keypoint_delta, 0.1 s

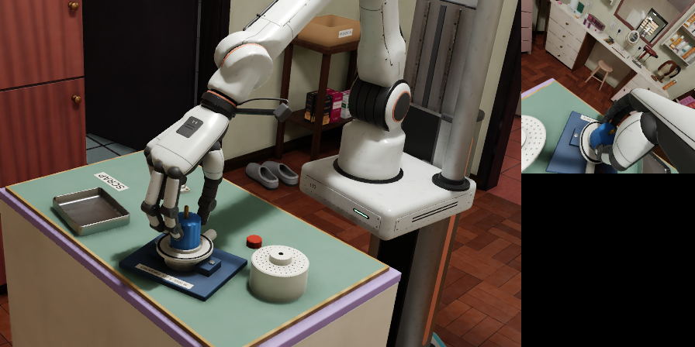R -82 569 1022, 0 100 1, -70 1 -72, 43, tips 22 34 176, 34 97 178, 8 99 178, -14 61 79, -31 60 73. Base. Camera 671, 3 42 91, 100 -8 0

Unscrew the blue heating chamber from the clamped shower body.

R497500501485500494516500505t501528493i498489498m500488497r500500500l501500500 B500500500
